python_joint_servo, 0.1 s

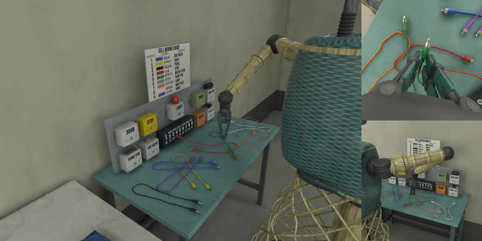R joints 105 46 45 122 -94 -51 -43, 572 -191 113, -5 10 -99, 91 41 0, 14. Torso joints 755. Base. Camera -26 971 775, 58 -71 -40, -79 -61 -3
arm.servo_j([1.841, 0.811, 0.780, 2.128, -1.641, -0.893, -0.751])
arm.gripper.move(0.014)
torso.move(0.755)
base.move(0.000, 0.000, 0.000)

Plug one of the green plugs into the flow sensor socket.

arm.servo_j([1.885, 0.903, 0.777, 2.107, -1.606, -0.924, -0.585])
arm.gripper.move(0.000)
torso.move(0.756)
